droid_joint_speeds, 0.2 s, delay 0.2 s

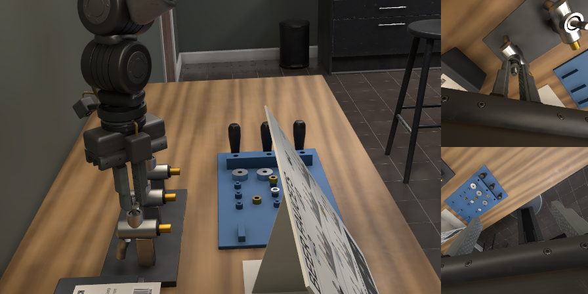R joints 150 -9 -132 96 -29 53 -157, 456 20 511, 0 0 -100, 0 -100 0, 110. L joints 86 58 -120 64 -59 12 70, 496 609 128, 0 0 -100, -50 -87 0, 16. Torso joints 908. Camera 67 1291 552, 35 -85 -40, -93 -36 -5

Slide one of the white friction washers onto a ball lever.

[0.00, 0.00, 0.00, -0.01, 0.00, 0.00, 0.00, 0.00, -0.02, -0.01, 0.00, -0.02, 0.02, 0.01, -0.01, 0.91, 0.000]
